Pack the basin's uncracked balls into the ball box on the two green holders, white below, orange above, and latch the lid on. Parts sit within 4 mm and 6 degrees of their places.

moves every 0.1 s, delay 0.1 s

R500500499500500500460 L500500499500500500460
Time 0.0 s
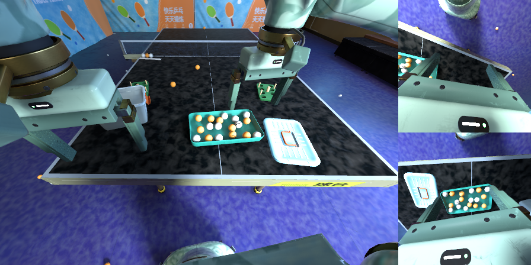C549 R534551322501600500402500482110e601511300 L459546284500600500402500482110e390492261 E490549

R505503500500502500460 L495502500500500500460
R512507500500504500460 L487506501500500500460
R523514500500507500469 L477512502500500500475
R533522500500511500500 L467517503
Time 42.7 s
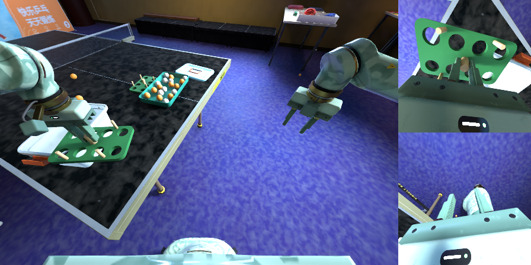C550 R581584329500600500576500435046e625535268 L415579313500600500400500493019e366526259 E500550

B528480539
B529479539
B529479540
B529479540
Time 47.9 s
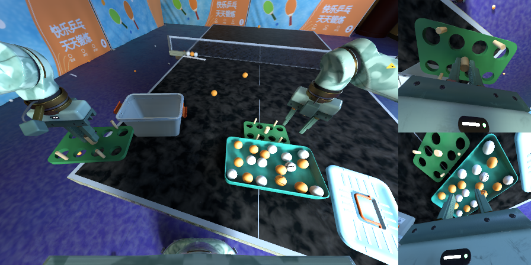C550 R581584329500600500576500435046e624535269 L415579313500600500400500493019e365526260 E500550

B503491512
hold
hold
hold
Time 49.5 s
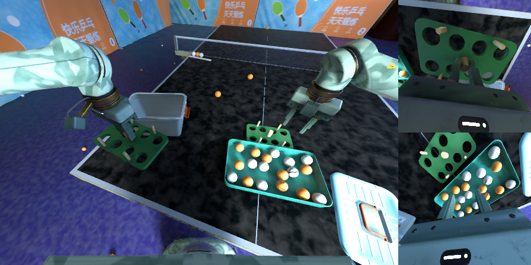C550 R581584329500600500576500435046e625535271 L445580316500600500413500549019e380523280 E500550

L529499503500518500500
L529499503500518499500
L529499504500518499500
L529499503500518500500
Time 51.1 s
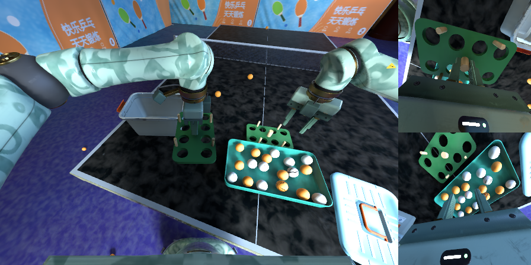C550 R581584329500600500576500435046e625535271 L497580323500600500503500600019e425528306 E500550

L530509503500516499500
L520519502501510499500
L508528501501504500500e508526500
L501532500
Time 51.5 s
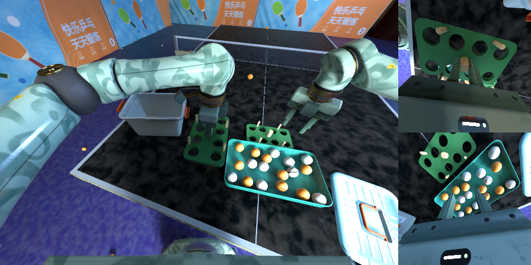C550 R581584329500600500576500435046e625535271 L507586324500600500522500598019e436533307 E500550

L499532500
L500532499
L500532499
L500532499
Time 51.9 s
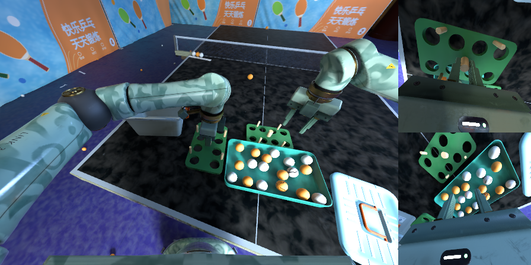C550 R581584329500600500576500435046e625535271 L508601325499600500522500598019e437545307 E500550

L499532500
L499532500
L500531499
L500529499
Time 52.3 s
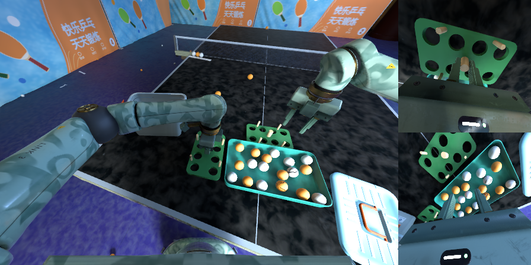C550 R581584329500600500576500435046e625535271 L507615325499600500522500598019e438554305 E500550

L500525499
L500518499
L500511499
L499505500
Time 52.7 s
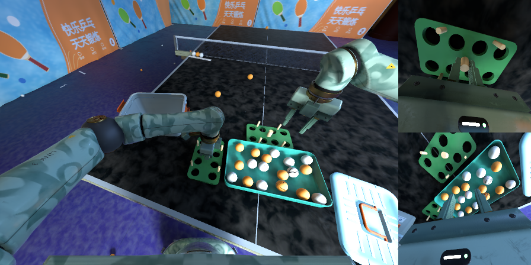C550 R581584329500600500576500435046e625535271 L508625325499600500522500598019e439561303 E500550

L500502500500500500511
hold
hold
hold
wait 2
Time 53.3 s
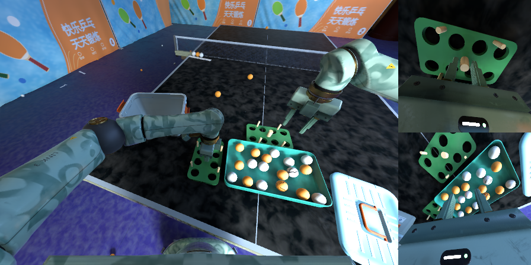C550 R581584329500600500576500435046e625535271 L508626325499600500522500598030e439562302 E500550

hold
hold
L499500499
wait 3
R500506494 L499489500
R500515487 L499477500
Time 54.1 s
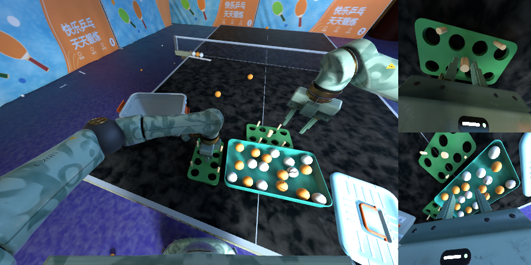C550 R581584329500600500576500435046e625535271 L507626325499600500522500598030e439562302 E500550

R501526479 L498463499
R501534473 L496453498
R501538470 L490449497
R501539469 L483449496
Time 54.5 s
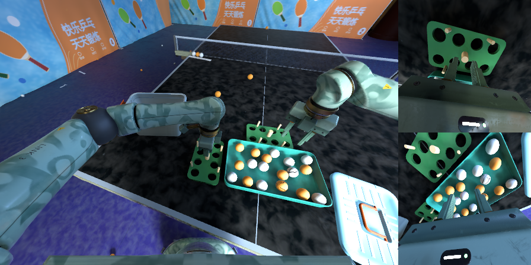C550 R581595321500600500576500435046e628540266 L506612324500600501522499598030e436553305 E500550

R501538469 L474454493
R501536470 L466460492
R500528476 L458468490e458481494
R500519483 L452476489
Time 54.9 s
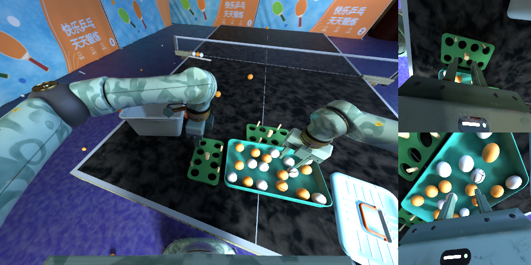C550 R582612308500600500576500435046e632544257 L496593322500600501522499598030e425540306 E500550

R500509491 L449485488
R500503496 L448491488
L447496488
L446499488
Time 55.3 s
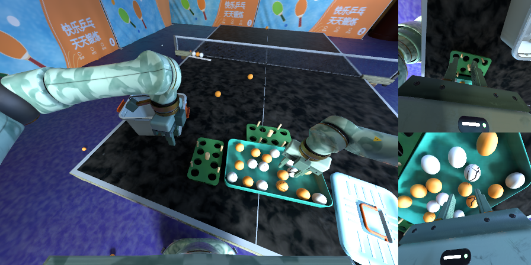C550 R582617303500600500576500435046e633545254 L475585317500600501522499598030e405535300 E500550

L446500487
L446500487
L446500487
L447500488
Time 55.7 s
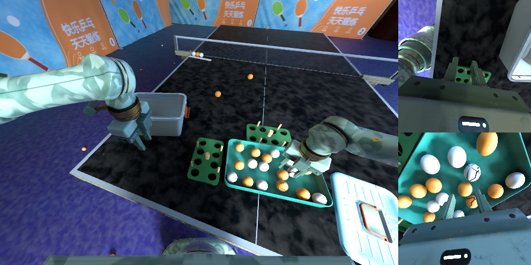C550 R582617303500600500576500435046e633545254 L453585312500600501522499598030e385535286 E500550

L447500488
L446500488
L447500488
L450500488
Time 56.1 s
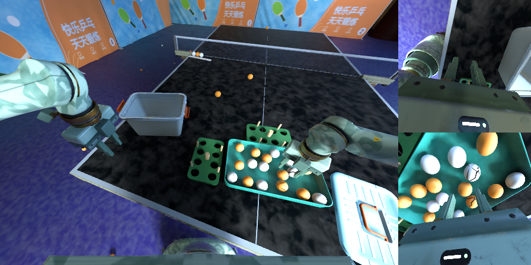C550 R582617303500600500576500435046e633545254 L430585307500600500522500598030e370536267 E500550

L460500490
L472500493
L485500497
hold
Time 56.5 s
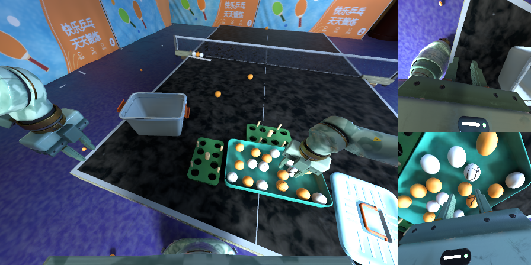C550 R582617303500600500576500434046e633545254 L413585303500600500522500598030e363536251 E500550

hold
hold
hold
R500509499
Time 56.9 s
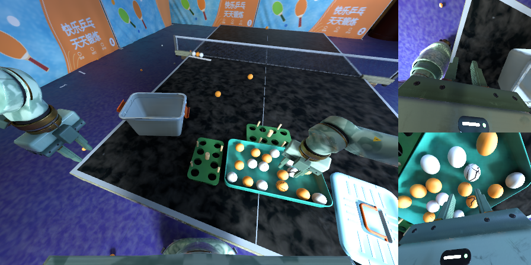C550 R582617303500600500576500435046e633545254 L412585303500600500522500598030e363536250 E500550

R500519499
R500523499
R500521499500500500497
R500513499500500500496
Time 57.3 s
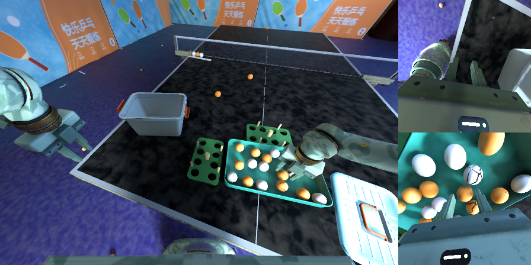C550 R582624303500600500576500434046e632548255 L412585303500600500522500598030e363536250 E500550

R500505500500500500497
hold
R500500499500500500497
hold
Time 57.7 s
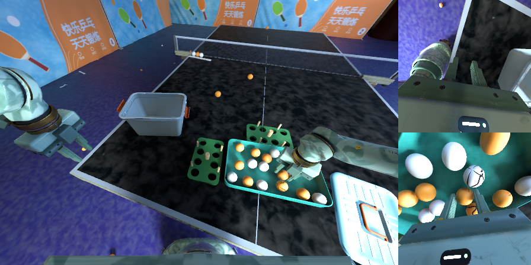C550 R582627303500600500576500434039e631549255 L412585303500600500522500598030e363536250 E500550

hold
hold
R500489500
R499477500
R492465501
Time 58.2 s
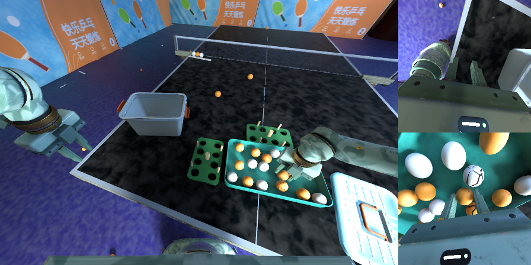C550 R582625303500600500576500434038e632548255 L412585303500600500522500598030e363536250 E500550

R482459503
R466471507e489498527
R452487510e480505542
R446497511
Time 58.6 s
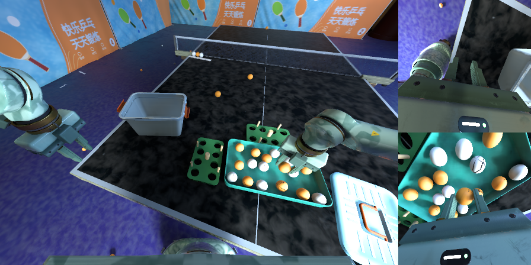C550 R574611305500600500575500434038e630546260 L412585303500600500522500598030e363536250 E500550

R445499510
R444499511
R444499511
R445500510
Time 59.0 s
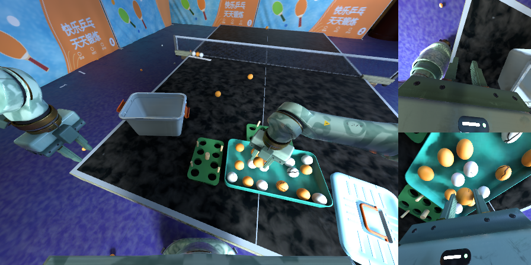C550 R551610309500600500576499434038e617550280 L412585303500600500522500598030e363536250 E500550

R446500510
R446500510
R445499510
R445499511
